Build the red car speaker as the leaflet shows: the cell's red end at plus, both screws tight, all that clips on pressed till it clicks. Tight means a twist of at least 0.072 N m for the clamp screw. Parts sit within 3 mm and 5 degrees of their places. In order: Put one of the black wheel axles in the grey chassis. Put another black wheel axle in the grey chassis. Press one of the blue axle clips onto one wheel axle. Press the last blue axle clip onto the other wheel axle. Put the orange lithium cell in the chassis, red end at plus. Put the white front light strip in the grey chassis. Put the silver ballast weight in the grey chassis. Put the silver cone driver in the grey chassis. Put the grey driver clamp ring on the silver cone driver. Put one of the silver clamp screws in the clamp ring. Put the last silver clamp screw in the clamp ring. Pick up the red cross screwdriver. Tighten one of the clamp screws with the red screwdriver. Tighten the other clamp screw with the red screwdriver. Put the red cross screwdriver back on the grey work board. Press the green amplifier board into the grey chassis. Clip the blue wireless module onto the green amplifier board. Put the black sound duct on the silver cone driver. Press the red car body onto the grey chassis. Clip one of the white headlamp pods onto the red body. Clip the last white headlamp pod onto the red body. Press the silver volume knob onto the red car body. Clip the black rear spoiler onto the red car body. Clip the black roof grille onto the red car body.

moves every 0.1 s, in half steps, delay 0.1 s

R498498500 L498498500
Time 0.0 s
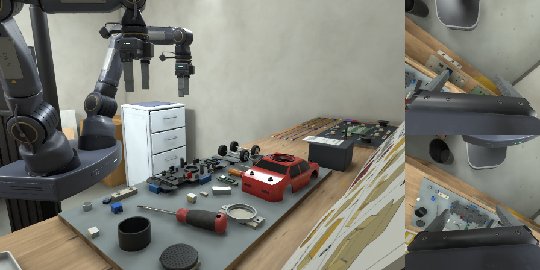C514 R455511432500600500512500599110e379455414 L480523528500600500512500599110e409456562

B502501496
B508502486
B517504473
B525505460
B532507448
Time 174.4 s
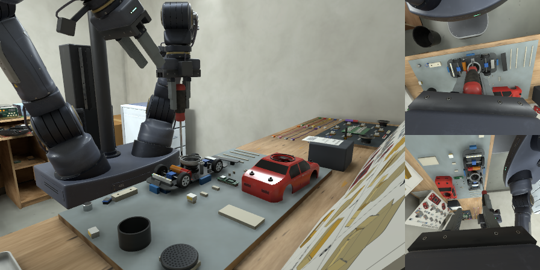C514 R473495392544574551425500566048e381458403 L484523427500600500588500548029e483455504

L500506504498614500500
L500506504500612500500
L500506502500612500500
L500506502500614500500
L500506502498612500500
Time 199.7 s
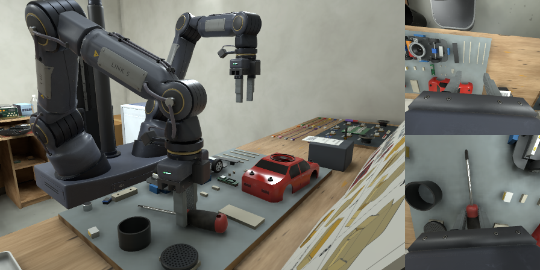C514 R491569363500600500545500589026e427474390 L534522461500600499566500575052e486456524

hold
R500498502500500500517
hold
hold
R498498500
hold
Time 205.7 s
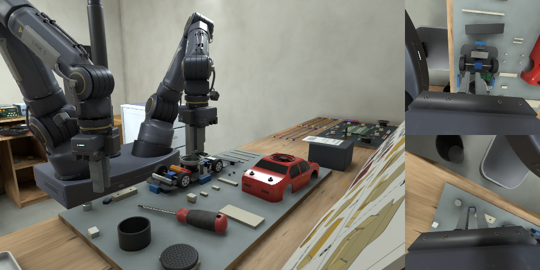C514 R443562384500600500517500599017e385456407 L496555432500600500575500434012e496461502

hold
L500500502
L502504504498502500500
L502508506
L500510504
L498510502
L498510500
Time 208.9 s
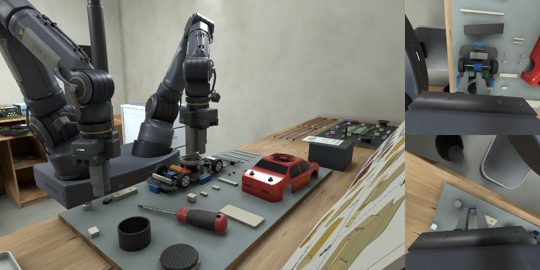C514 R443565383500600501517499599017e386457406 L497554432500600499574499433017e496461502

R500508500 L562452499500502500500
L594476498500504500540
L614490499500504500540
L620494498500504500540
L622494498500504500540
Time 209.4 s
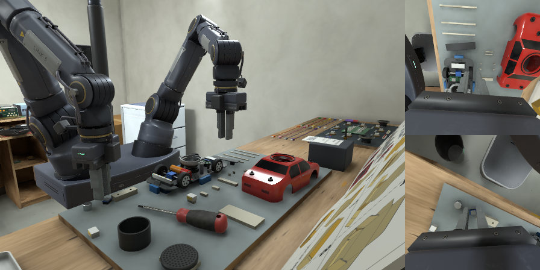C514 R443566383500600500517500599017e388457405 L519545431500600499572499431019e499462504

L624494498502504498540
L622494498502504498540
R498500500 L618496499500504500540
L616496497500502500540
L606496495500502498532
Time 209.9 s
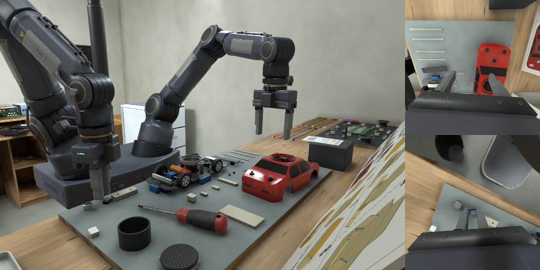C514 R443567383500600500517500599017e387457405 L552544429499600500570500428085e511472497

L580498496500502498500
L556500499500502498500
R498498502 L528498499
L508498500
hold
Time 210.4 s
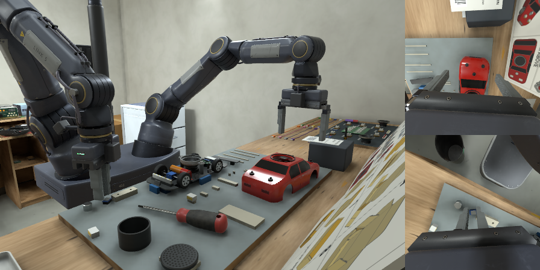C514 R443566383500600500517500599017e387457405 L569544428500600500569500427110e519482489

hold
R500504502
R500508502
R498508502
R498506502
hold
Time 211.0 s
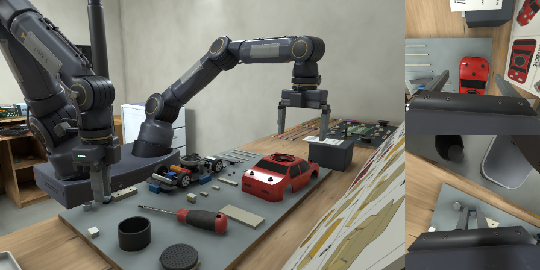C514 R443568383500600500517500599017e388457404 L569544428500600500569500427110e519482489

hold
R498500502498498498483
hold
R498500502500500500500
hold
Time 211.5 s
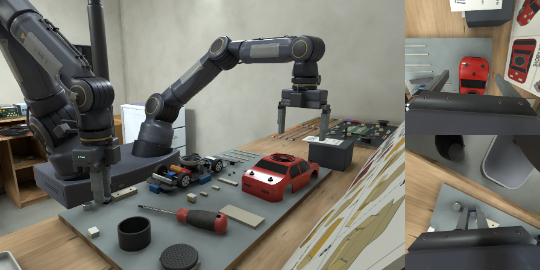C514 R443568383501600500516500599015e388457405 L569544428500600500569500427110e519482489

hold
hold
R500476500
R500448500
R502420506
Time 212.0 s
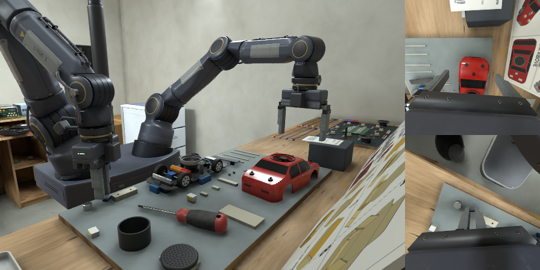C514 R443565383500600500517500599012e387457405 L569544428500600500569500427110e519482489

R508410510500502500500
R523428521500514500500
R535458530500532500500
R550478544500558500500
R563488553502580500500
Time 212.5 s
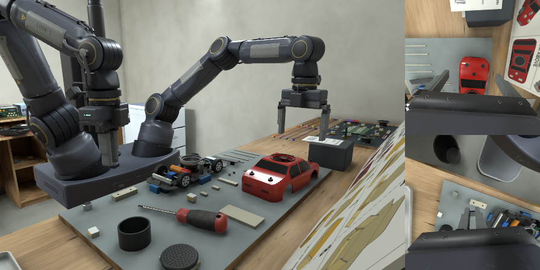C514 R449548388500600499533501594012e381455411 L569544428500600500569500427110e519482489

R575490565502592500500
R581492568500592500500
R585494572500592500500
R583494572500592498500
R583494572500594498500
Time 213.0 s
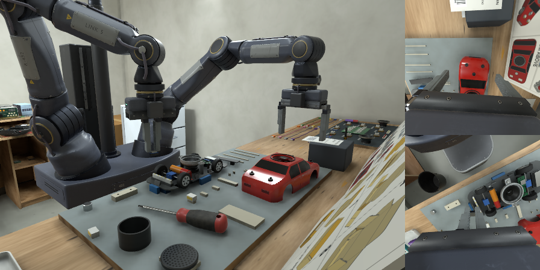C514 R471546405499600500592501539012e397456408 L569544428500600500569500427110e519482489

R583494570500594498500
R585494570500594498500
R581492566500590498500
R567496553500584498500
R544502536500570498500
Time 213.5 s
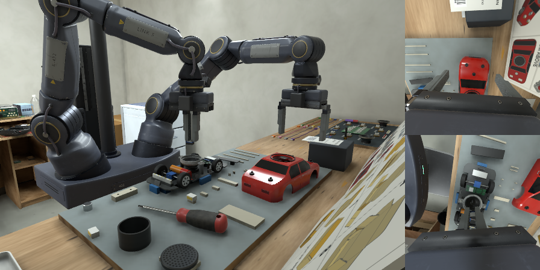C514 R494544423499600500590501455012e419458416 L569544428500600500569500427110e519482489

R533520524500542498500
R529536523
R519542513500502500500
R506536504
R498522498
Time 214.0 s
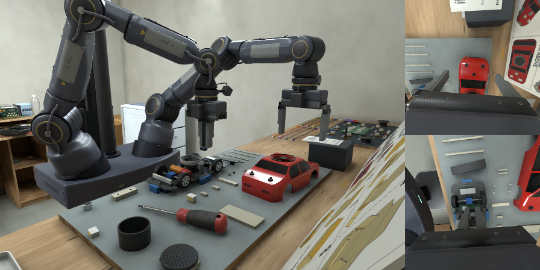C514 R502552429499600500575500434012e430461422 L569544428500600500569500427110e519482489

hold
R498500500
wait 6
R498502500502500498500
R496504500504500496500
R494506500
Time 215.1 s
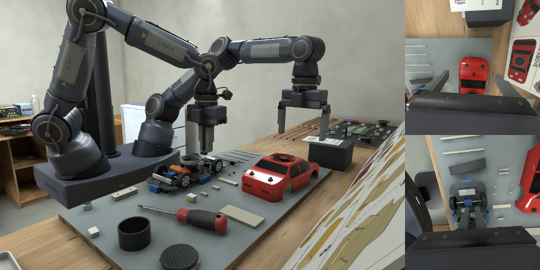C514 R502554429500600500575500434012e431462422 L569544428500600500569500427110e519482489

R496508500
R498510500
R498510500
R498510500
R498510500
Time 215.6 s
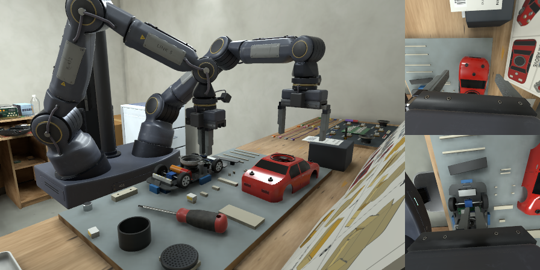C514 R502557429501600501575500434012e431462421 L569544428500600500569500427110e519482489

R498508500
R498508500
R498508500
R498508500
R498510500
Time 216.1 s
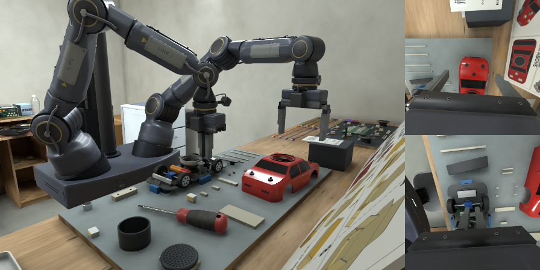C514 R502559429501600501575500434012e432462421 L569544428500600500569500427110e519482489

R498508500
R498506500
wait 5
R498500500
R498502500500500498514
R498502500500500498504
hold
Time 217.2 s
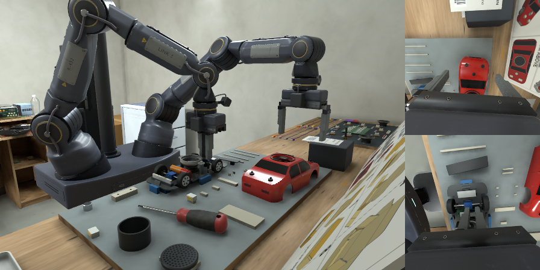C514 R502559429501600501575500434012e432462421 L569544428500600500569500427110e519482489

hold
hold
R498500500
R498496500
R498476496500500500495
R496454490
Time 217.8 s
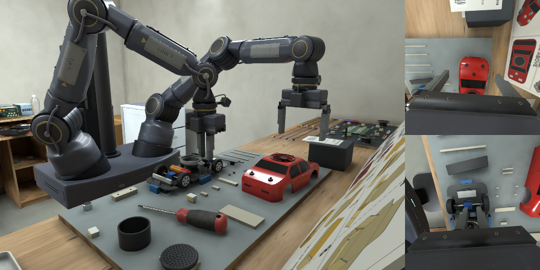C514 R502560429501600501575500434019e432462421 L569544428500600500569500427110e519482489

R489450472500494500500
R480460453500484500540
R471476427500466500540
R462488410498450500540
R457494392498444500540
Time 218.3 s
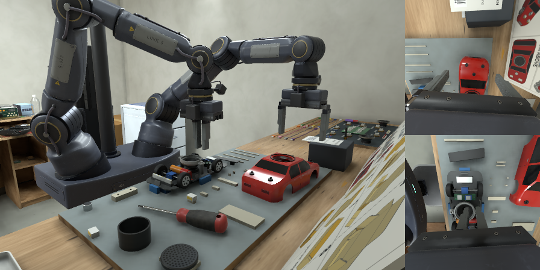C514 R498550419501600501583499445021e425460416 L569544428500600500569500427110e519482489

R455496384498444500529
R455496386500446500500
R451496384498444500500
R453494382498446500500
R454494378498446502500
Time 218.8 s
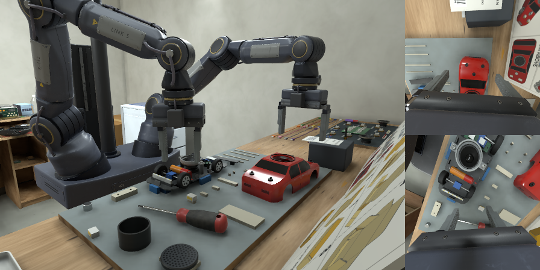C514 R486549389501600501600499493065e414460404 L569544428500600500569500427110e519482489

R454496378498446502500
R455496382498444500500
R461496402498444500500
R468500419498448500500
R477518441498468500500
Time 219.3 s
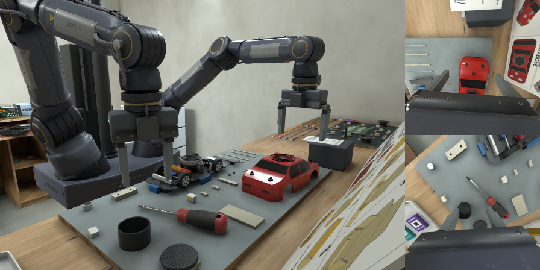C514 R473548357501600500590499543065e408464394 L569544428500600500569500427110e519482489

R484538461
R491544480500498500500
R496538494
R498522502
R498506504
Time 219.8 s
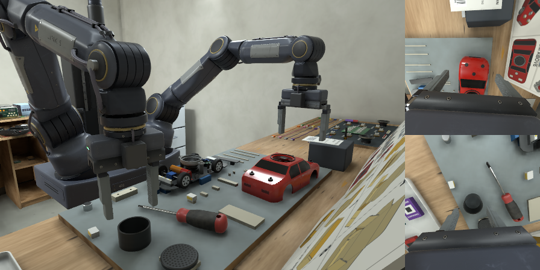C514 R470556348500600501583499556065e409468388 L569544428500600500569500427110e519482489

R498500502
hold
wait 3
R500498502
R500498504
hold
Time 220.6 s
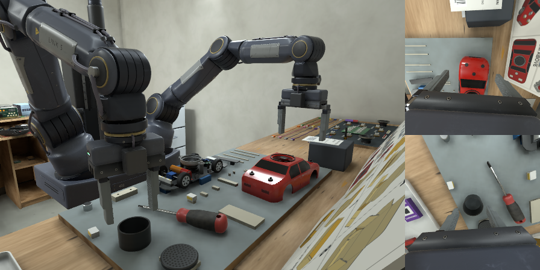C514 R470557348500600500583499555065e409468388 L569544428500600500569500427110e519482489

hold
hold
R500520502
R502540504
R500540504
R500526502e507512488
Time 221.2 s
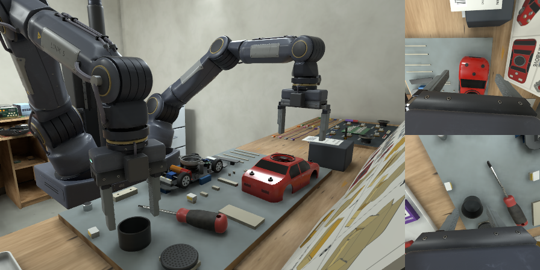C514 R470562348500600500583499555065e410469387 L569544428500600500569500427110e519482489

R498512500e502508490
R498506502
hold
hold
R498498500500500500460
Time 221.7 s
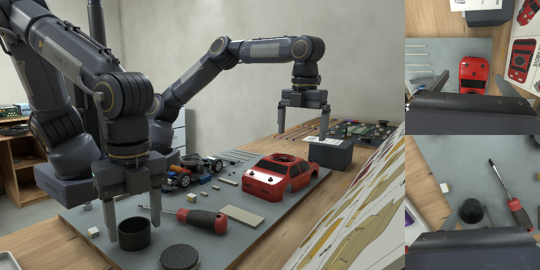C514 R470566348500600500583500555065e411471386 L569544428500600500569500427110e519482489

R498498500500500500460
R498498502500500500460
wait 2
R500498500498500500460
R500498500498500500490
R498498502500500500490
